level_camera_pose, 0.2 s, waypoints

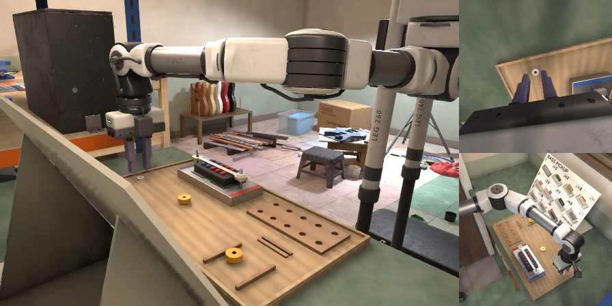R -193 272 710, 0 100 0, 77 0 64, 24. Camera 316, 0 32 95, 100 -1 0
R452568427500600500577500564024

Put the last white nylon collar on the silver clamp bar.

R452572427
